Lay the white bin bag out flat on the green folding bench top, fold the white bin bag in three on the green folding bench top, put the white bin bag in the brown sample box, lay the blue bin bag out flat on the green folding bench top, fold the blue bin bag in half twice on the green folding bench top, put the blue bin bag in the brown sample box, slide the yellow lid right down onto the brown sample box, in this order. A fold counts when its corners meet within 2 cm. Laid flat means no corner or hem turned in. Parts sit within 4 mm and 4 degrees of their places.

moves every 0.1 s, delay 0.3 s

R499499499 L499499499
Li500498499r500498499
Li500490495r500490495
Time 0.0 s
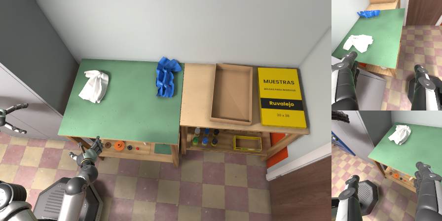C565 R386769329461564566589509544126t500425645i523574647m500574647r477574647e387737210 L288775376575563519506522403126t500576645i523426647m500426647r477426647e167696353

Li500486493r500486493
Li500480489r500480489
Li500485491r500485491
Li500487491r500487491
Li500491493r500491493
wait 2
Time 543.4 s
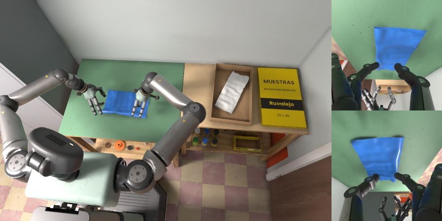C565 R443804411458591508489504401034t500474645i523603629m500525647r477603629e521724350 L386804417543590499511497599034t500527645i523398629m500475646r477398629e301724370

R498500500501500498500 L501500501502500502500
R496502503502501496500 L503502503504499504500
R493505508505503492500 L505505507507499506500
R490508512507504489500 L506508510510499508500
R487509514509504486500 L506510513513498510500
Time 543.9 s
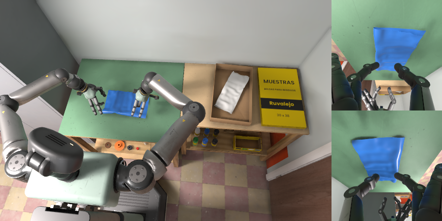C565 R442805412460591509489505401034t500474645i523603629m500525647r477603629e520724350 L386804418541591500511495599034t500527645i523398629m500475646r477398629e301724370

R486510515510504485500 L507510514514498512500
R485510516511504485500 L508510515514498512500
R487511516510505485500 L508511514514498512500
R488511514509505486500 L507512512513498511500
R489512511508504488500 L507512511511498509500
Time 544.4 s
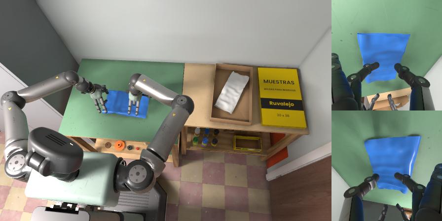C565 R436810420483595525485523404034t500474645i523603629m500525647r477603629e509723358 L389810425524595520511476597034t500527645i523398629m500475646r477397629e309724374

R493513507506502491500 L504513507508498506500
R496513504504501495500 L503514503505499504500
R498514501502501498500 L502514501
R500515500 L501514499
R500516499 L500515498
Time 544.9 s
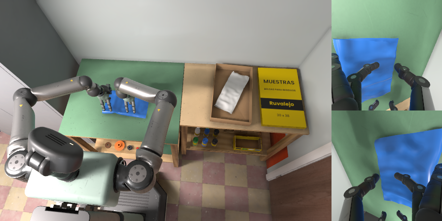C565 R431817427505592539486540409034t500474645i523603629m500525647r477603629e490724366 L392817432507592539513461591034t500527645i523398629m500475646r477397629e321726379

R500514499 L500515499
R500512499 L500512499
R501510498 L500510498
R501506499 L501506499
R501503499 L501503499
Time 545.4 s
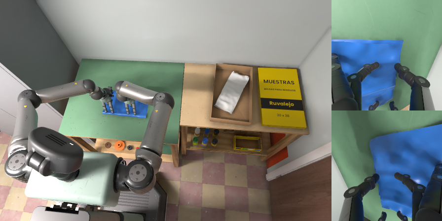C565 R431826427506591540486540410034t500474645i523603629m500525647r477603629e487729367 L392826432506592540513460591034t500527645i523398629m500475646r477397629e324730379

hold
L500501499501501500500
R501500497500502500500 L502501499501502500500
R502500494500505500500 L504501499501504500500
R504499489500508500500 L508500500501509500500
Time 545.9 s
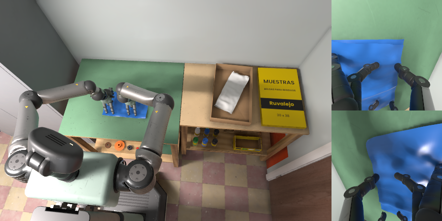C565 R431828427506591540486541410034t500474645i523603629m500525647r477603629e487731366 L392828432506592539514460591034t500527645i523397629m500475646r477397629e324732379

R507499486501512500500 L512500501501512500500
R508499483501514500500 L515500501502514500500
R508500481500515500500 L516500501502515500500i500502502r500501501
R508500481500516500500e492499503 L516500501501516499500
R507500481500517500500i500499500e489492505 L517500501501517499500i500503502r500502502
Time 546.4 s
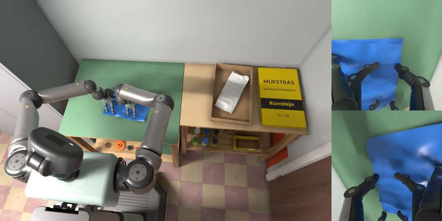C565 R433828422512591539472541413034t500474645i523603629m500525647r477603629e487732366 L397828433512592538527461588034t500527645i523396628m500475646r477397628e325732379

R506499480500517499500e487491505 L517500499501517499500e507498502
R505500480500516499500e486492504 L518500497502516499500r500503503
R504500479501516500500e486490504 L518500495502516499500i500503502
R503499478500516500500e485490504 L519500494501517500500
R503500478500516499500i500500501e487493503 L519500494501517499500i500502502r500503503
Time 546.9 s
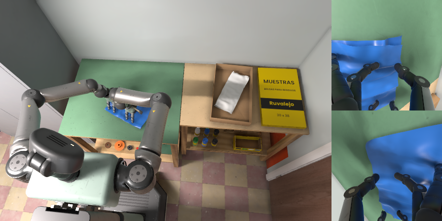C565 R438828412523591533447540425034t500474645i523601630m500525647r477603629e484730368 L406828433523592532552460575034t500527645i523397629m500475646r477396628e328731380

R502500478500517500500e485492503 L519500493501516499500i500502503
R500500478500516500500e485492502 L518500491501516499500r500503502
R499500478500516500500i500499500e486493502 L518500489501516499500i500501501
R499501478500517499500e484494502 L518501489501516499500
R497500478500516499500i500501499e483494502 L517501487500516499500i500499499r500499499
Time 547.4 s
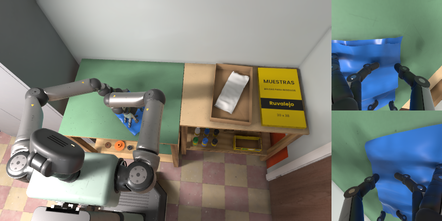C565 R439828400532592524427540445034t500474645i523603629m500525647r477603629e477725369 L416828430532592524573460556034t500527645i523397629m500475646r477397629e333730382

R497500478500516499500e483493502 L517500487501516499500
R496501478500516499500i500503497e484493502 L517500486501517499500
R495500479501516499500i500504496e483493501 L516500485500516499500
R494500479501516499500i500504496e485494501 L516500483500516499500
R492501479500516500500i500503496e485496500 L515500482501516499500
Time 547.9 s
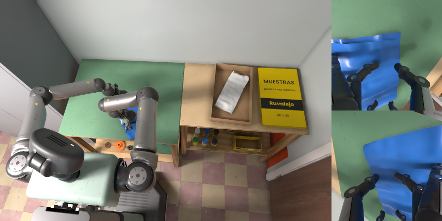C565 R439828388538592513414540470034t500474645i523601631m500525647r477603629e470720370 L426828424537592513587460530034t500527645i523397629m500475646r477397629e339728383

R492501480500516500500i500503496e486493500 L514500481500516499500
R492500481500516499500e483495499 L513500482500515499500r500502502
R492500482500515499500i500503496e485495499 L512500483500514499500i500502502
R494500486500511499500i500503495e490496500 L509500486500511499500
R496500490500507499500i500503495e493497500 L507499490500508498500
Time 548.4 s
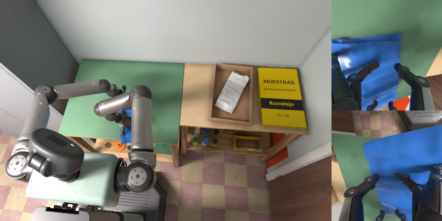C565 R436828378540592503409540494034t500474645i523602630m500525647r477603629e463716370 L433828416540592502592460506034t500527645i523397628m500475646r477397628e345726383

R498497494500504500500i500504494e494494499 L504497494r500502502
R499493497i500504493e493488498 L501493497500501499500
R499486500500499499500i500503496e491480497 L499486500500499499500
R499480501500497499500i500501499e493476496 L496479502500497500500i500500499r500499500
R499474502500495500500e497474495 L493473503500496500500i500499499
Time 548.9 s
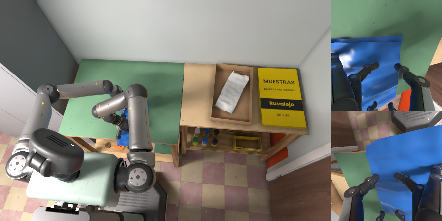C565 R433827371540592495409540512034t500474645i523602630m500525647r477603629e458713370 L438827409540591495591460489034t500527645i523398630m500475646r477398629e349725383

R499472504500494500500i500501499 L490472504500494500500
R499472505500494500500 L490472506500493500500
R499475504500494500500i500503497 L491475505500494500500r500499499
R500482503500495500500 L494482503500496500500
R500489502 L495489502500497500500
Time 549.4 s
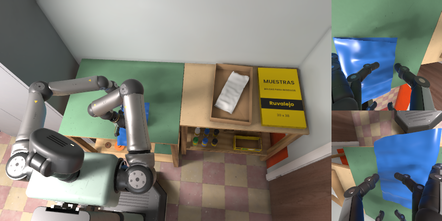C565 R432815373541591498409541505034t500474645i523601631m500525647r477603629e456700367 L434815412540591498591459496034t500527645i523397629m500475646r477398630e344719383

R500494500500499500500 L498494500
hold
Lr500498498
hold
hold
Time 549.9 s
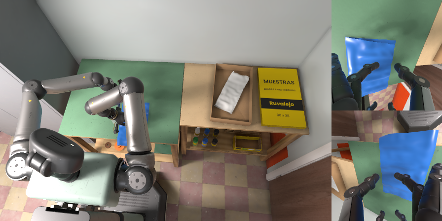C565 R432808375541591501409541499034t500474645i523600631m500525647r477603629e457693366 L431808413541591501591459501034t500527645i523397629m500475646r477399630e339714383

hold
R501500499
L501500499
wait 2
L500499499
hold
R501499499500499500500t500497500m500503500 Lt500496500m500503500r500498498
R502499499500497501500t500493500m500506500 L499499499499499500500t500495500m500505500
R503499499501493502500t500490500m500509500 L497499498498498501500t500495500
R505499498503490504500t500490500m500510500 L495499497497496502500t500495500m500505500r500498498
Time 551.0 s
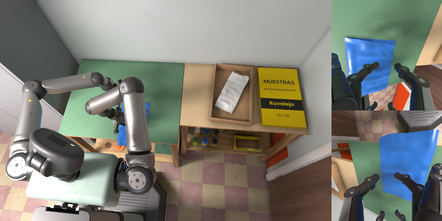C565 R432808375541591501409541499034t500474645i523600631m500525647r477603629e458693366 L431808414541591501591459501034t500527645i523397629m500475646r477399631e339714383

R507498498504487505500m500507500 L494498497496495502500t500495500m500505500
R508497499504484505500 L494498497496495502500t500495500m500505500
R508498499504483506500e522490496 L493499497496494502500t500495500m500505500
R508498498503483506500e523490495 L492499497496494502500t500495500m500505500
R508498498503484506500 L492499496495494502500t500495500m500505500
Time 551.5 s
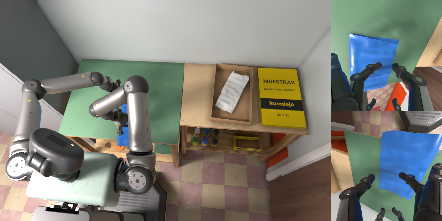C565 R434808375534593511408535484055t500463645i523600631m500536647r477603629e463691365 L429808413539592498592462509019t500520645i523397629m500482646r477400631e338714383

R508498498504483506500 L492499496495494502500t500495500m500505500
R509498499504483506500 L493499497496494502500t500495500m500505500
R509498499504483506500 L493498497496495502500t500495500m500505500
R509498499504484506500e541505491 L492499497495495503500t500495500m500505500
R509498499504483506500e550514489 L492499497495494503500t500495500m500505500
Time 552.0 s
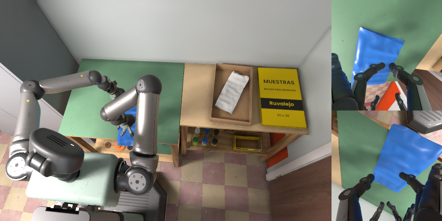C565 R438807375517595526414527456057t500462645i523600631m500537647r477603629e476686362 L425808412536593495591466523006t500513645i523397629m500489647r477400632e337714383

R509498499504483506500e556522485 L493498497496494502500t500496499i500502501m500505498r500498498
R509498499504483506500e558528480 L492498497496494502500t500493497i500505504m500511495r500501501
R509499499504483506500e558531474 L492499496495494502500t500496498i500506505m500506497r500503503
R508499499504483506500e557533468 L492499496495494502500i500506504m500506498
R509498499504483506500 L491499497495494502500i500506504r500502502
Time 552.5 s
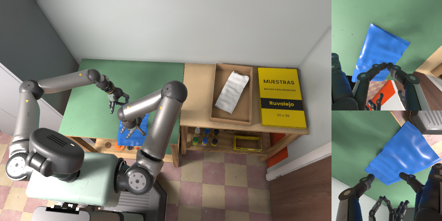C565 R443806375496594534429521433057t500462645i523600631m500537647r477603629e500690357 L420807410533594490589473536000t500508645i523399630m500494647r477400632e336714382

R508498499504483506500 L492498497496495502500i500505504m500505498
R507498499504483506500e539526459 L492499497496494502500i500502502
R508498500504483506500e534528459 L491499497495494502500i500503502
R508499500504483506500 L491499497495494502500t500497498
R508499500504483506500 L491498497495494502500
